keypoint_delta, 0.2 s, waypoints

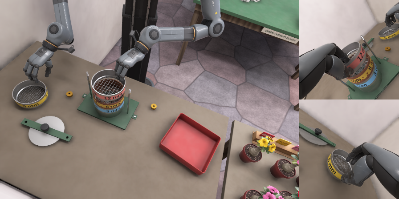R -399 754 602, -18 95 -26, -52 -32 -80, 42, tips 17 17 123, 26 76 125, 6 76 124, -15 76 121. L -34 664 577, -22 94 -27, 59 35 73, 0, tips 16 -40 123, 24 -53 125, 6 -54 124, -14 -64 121. Base. Camera 1639, 12 82 57, 99 -14 0

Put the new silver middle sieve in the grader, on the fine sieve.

R499503500503502505498500498t500500500i500499501m500500500r500500500 L501496500499500498499500498t507463479i498524487m500511494r500504499 B500500500
